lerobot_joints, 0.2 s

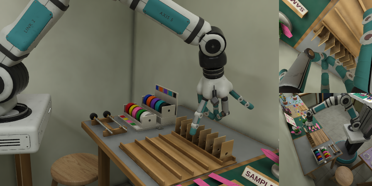R joints 10 30 88 17 50 -122, 702 -60 144, 26 17 -95, -23 97 12, 3, tips 0 -9 142, 109 -36 132, 7 7 144, -7 7 144, -108 -35 134. Torso joints 593. Base. Camera 300 -808 448, 19 94 -28, 98 -18 4
{"j1.pos": 10.2, "j2.pos": 29.9, "j3.pos": 88.3, "j4.pos": 16.5, "j5.pos": 49.8, "j6.pos": -121.8, "grip.pos": 2, "thumb_x.pos": 0.0, "thumb_y.pos": -9.1, "thumb_z.pos": 142.4, "index_x.pos": 109.5, "index_y.pos": -35.5, "index_z.pos": 131.7, "middle_x.pos": 6.6, "middle_y.pos": 7.0, "middle_z.pos": 143.9, "ring_x.pos": -6.5, "ring_y.pos": 6.6, "ring_z.pos": 144.2, "little_x.pos": -107.7, "little_y.pos": -35.0, "little_z.pos": 133.8, "t1.pos": 593.3, "forward.pos": 0.0, "left.pos": 0.0, "turn_left.pos": 0.0}

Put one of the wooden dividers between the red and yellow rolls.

{"j1.pos": 11.5, "j2.pos": 32.1, "j3.pos": 85.5, "j4.pos": 17.0, "j5.pos": 50.4, "j6.pos": -126.3, "grip.pos": 8, "thumb_x.pos": 0.0, "thumb_y.pos": -14.4, "thumb_z.pos": 147.1, "index_x.pos": 112.9, "index_y.pos": -36.6, "index_z.pos": 128.1, "middle_x.pos": 8.3, "middle_y.pos": 11.6, "middle_z.pos": 146.3, "ring_x.pos": -8.4, "ring_y.pos": 11.2, "ring_z.pos": 146.8, "little_x.pos": -112.7, "little_y.pos": -36.9, "little_z.pos": 128.8, "t1.pos": 593.3, "forward.pos": 0.0, "left.pos": 0.0, "turn_left.pos": 0.0}
